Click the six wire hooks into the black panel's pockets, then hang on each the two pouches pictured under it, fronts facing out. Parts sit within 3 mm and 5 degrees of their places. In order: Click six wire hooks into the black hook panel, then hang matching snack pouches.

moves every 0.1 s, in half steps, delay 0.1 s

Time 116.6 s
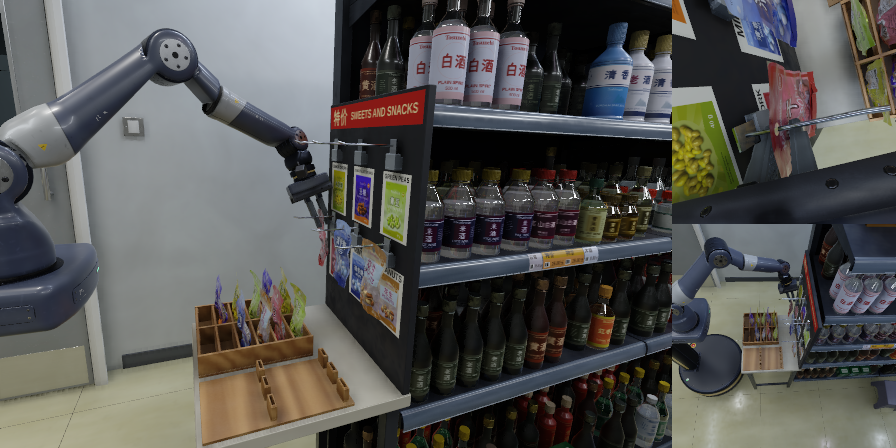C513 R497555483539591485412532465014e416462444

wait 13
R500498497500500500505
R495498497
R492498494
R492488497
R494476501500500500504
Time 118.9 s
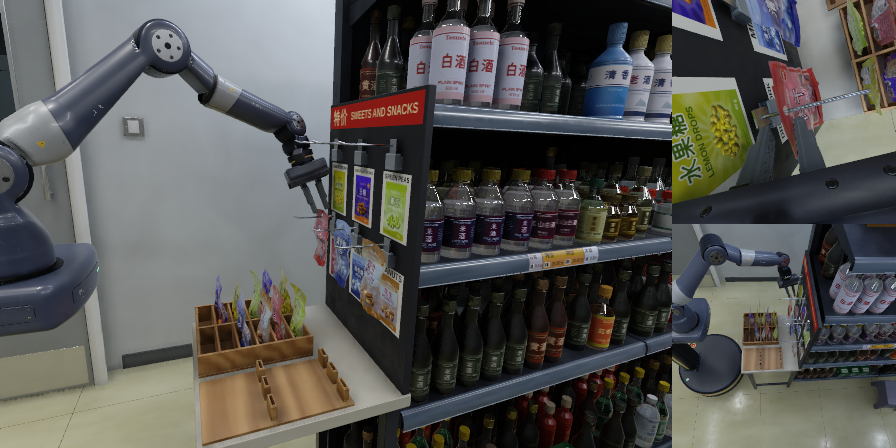C513 R495544485539591485412532465023e413458443

R497488500500500500503
hold
hold
hold
hold
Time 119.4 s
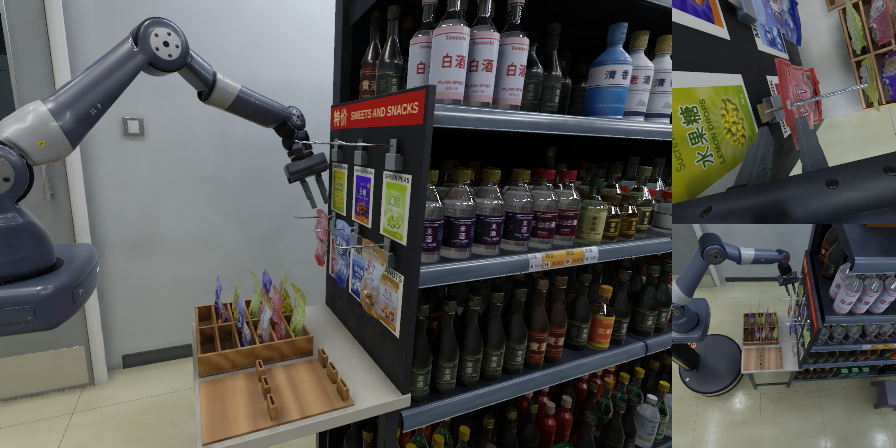C513 R495542485539591485412532465026e412457443

hold
hold
R478498490500500500497
R453498480
R430496471499500502500
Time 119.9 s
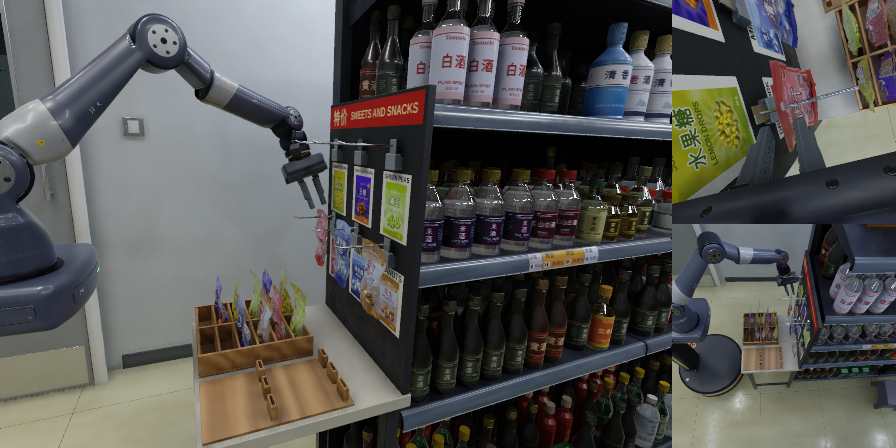C513 R490542483539591485412532465023e409454441

R415498465499500504496
R407498462499500504500
R407496455499500504500
R430498444499500504500
R453498428498500503500
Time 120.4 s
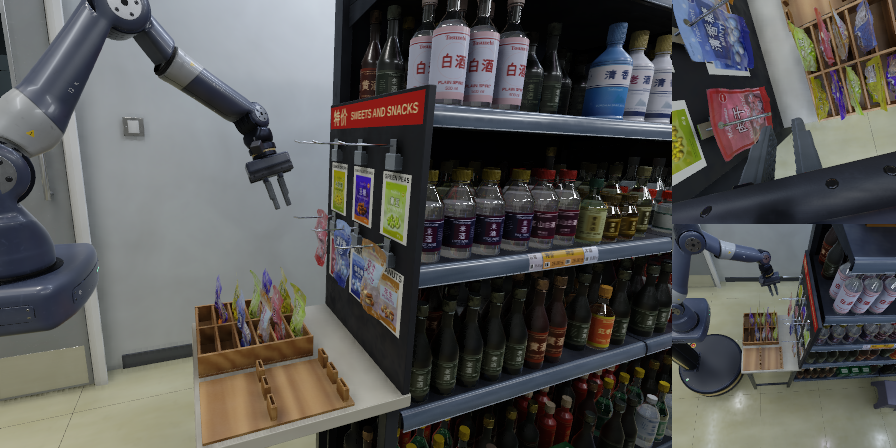C513 R467542471536592485411529464019e396440432

R488498416498500503500
R513496404
R528498400
R533498401
R534496402
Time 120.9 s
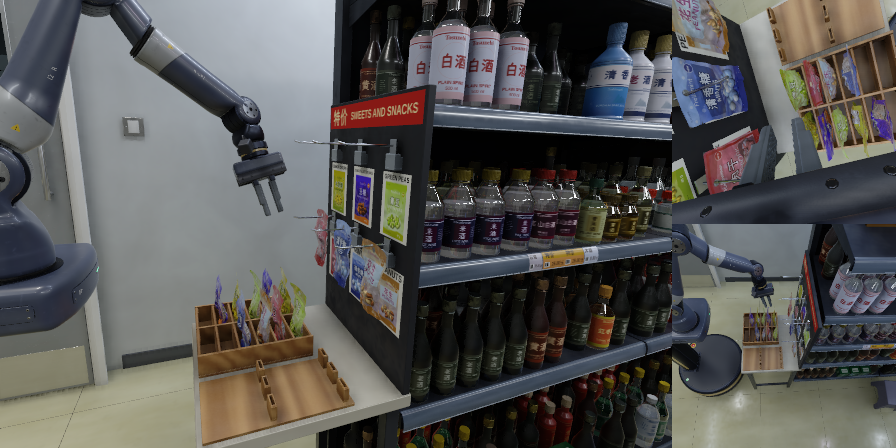C513 R470542449535592484411527464019e394436422

R535496405499500502500
R534498402
R534498402
R533496404
R537496409
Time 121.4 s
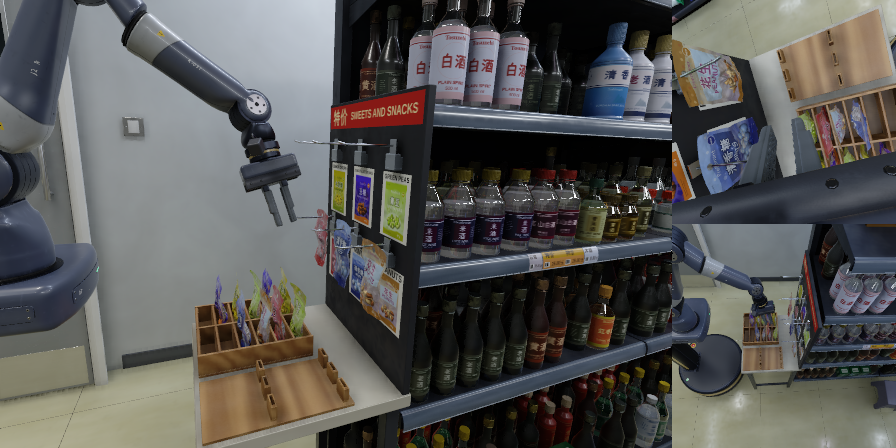C513 R481541420534593484411526464019e398435410

R547498430
R558500455
R572502487500502497500
R580502512502502494500
R579502523502500494500
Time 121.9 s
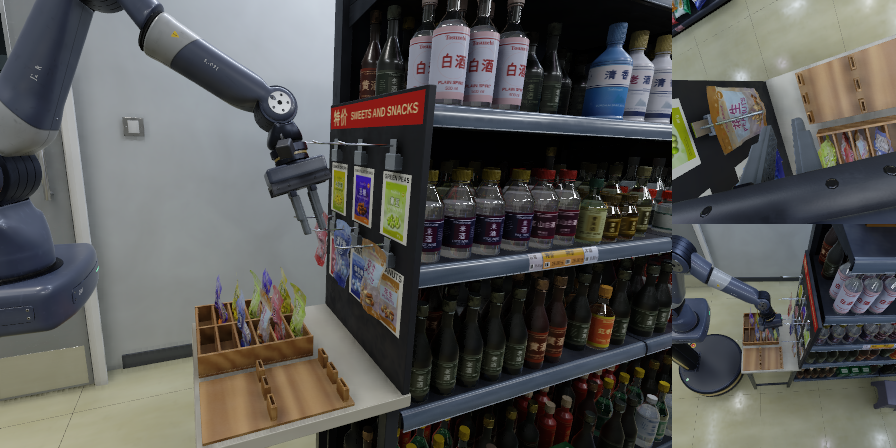C513 R499542412535592484411528465019e409440408

R579502526502498494503
R577502527
R569502524501500496500
R553502518501500496500
R535500512501500496500
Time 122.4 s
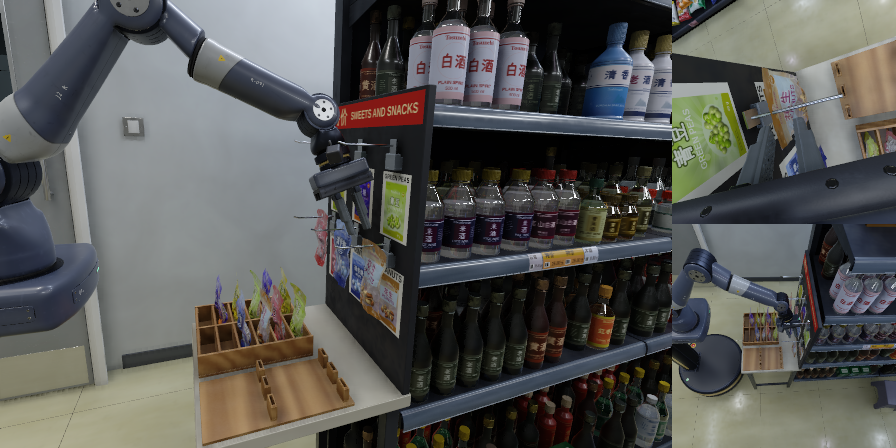C513 R518543419538591485412531464022e422451411

R518498505
R504498501501500498500
hold
hold
R501518496
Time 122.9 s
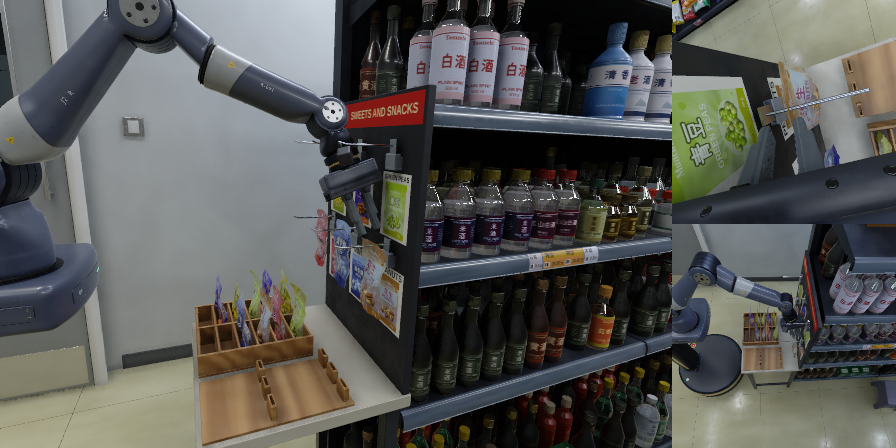C513 R521543420539591486412532464022e423452412

R501540491
R502550490
R502550490
R501544491
R501540491
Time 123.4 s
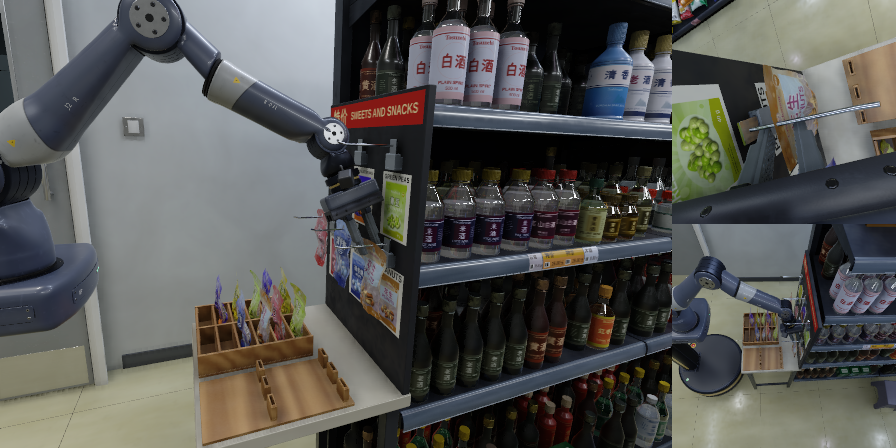C513 R522554418539591486412532464022e427456412

R499520494
hold
hold
R498496499501502498478
hold
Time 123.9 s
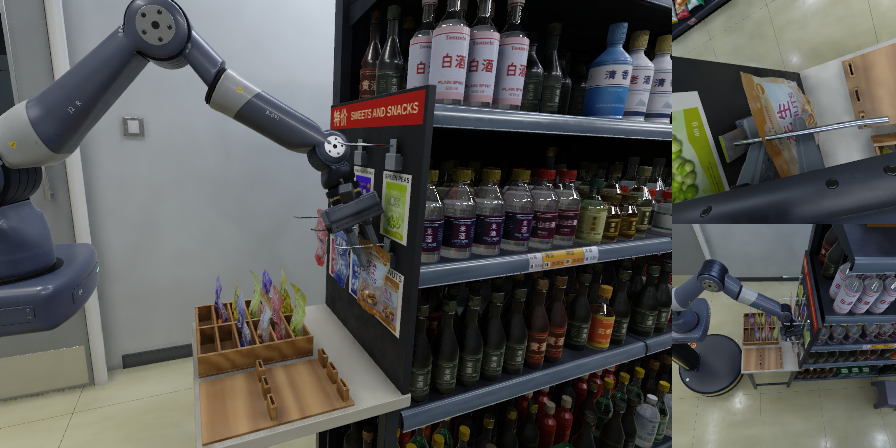C513 R522558417540591486412533465020e429459412

R498498499500500500500
hold
hold
hold
hold
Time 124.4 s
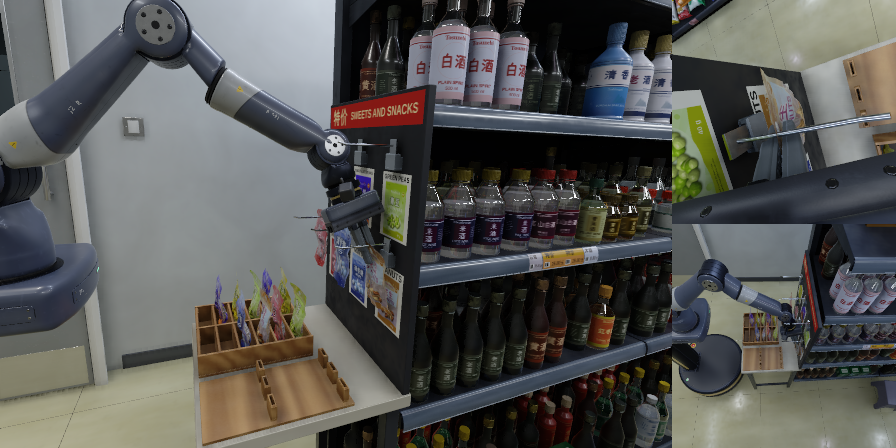C513 R522558417540591486412533465002e429459412

hold
hold
hold
R497500498
R492500497499500502500
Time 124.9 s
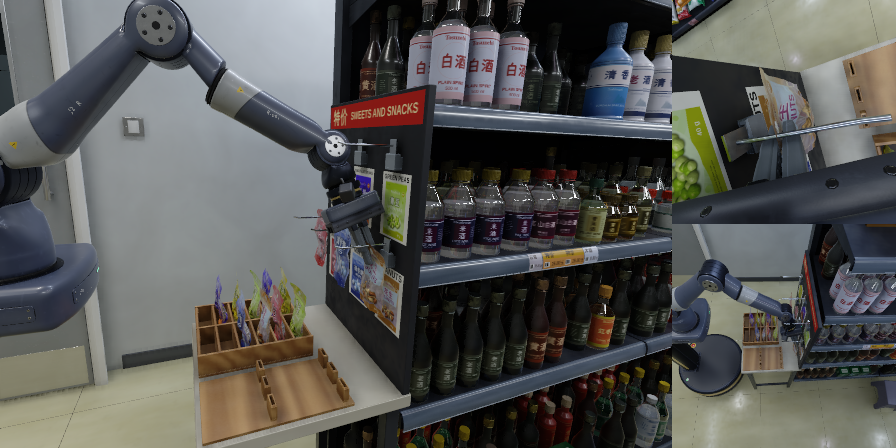C513 R522558417539591486412533465002e429459412

R477500491496500509500
R459500486493500520500
R448504481492502526500
R448504481491502528500
R446506477491502528500
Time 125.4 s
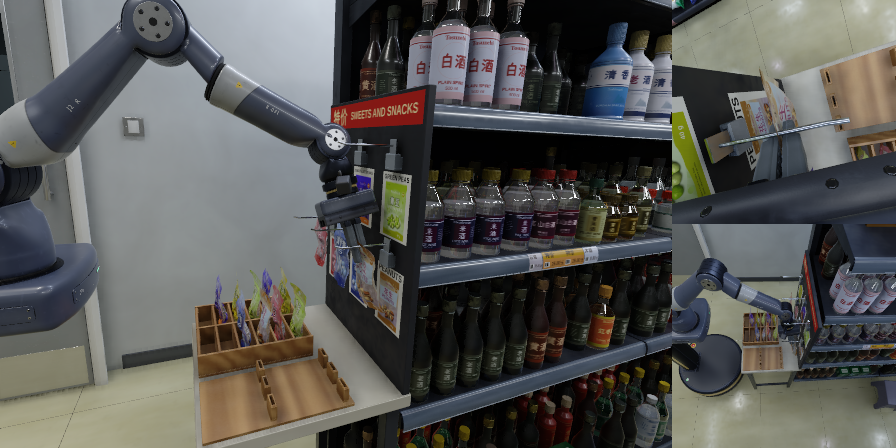C513 R513558413524595479408515463002e428458412

R452496481493500524500
R460494484493500520500
R469492488495500511500
R475492490
R477490491
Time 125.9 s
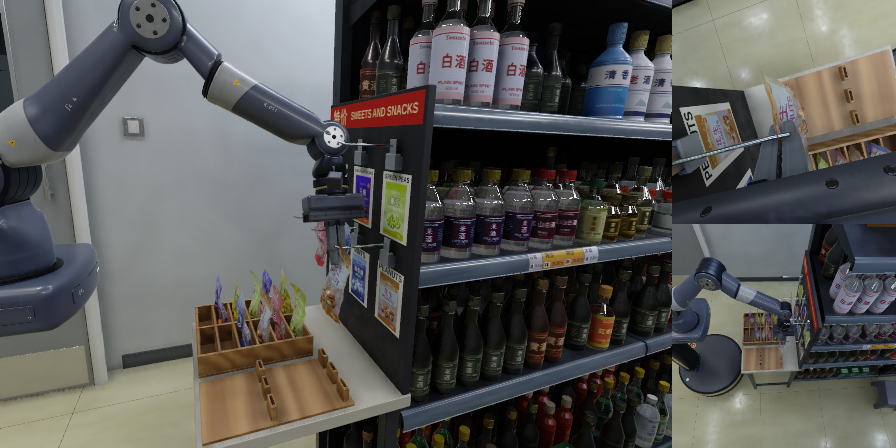C513 R504557409511596474407501463002e427456411

R480490493
R482486497
R484484501
R487484501
R493490500
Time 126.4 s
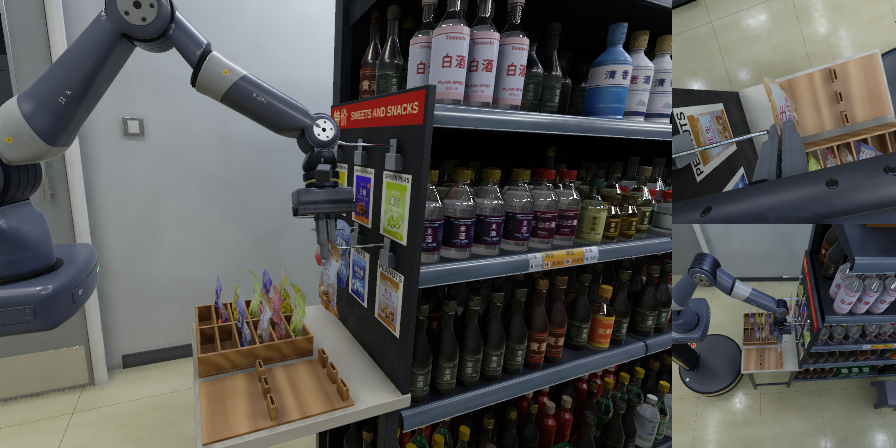C513 R500554409511596474407501463002e424452411

hold
hold
hold
hold
hold
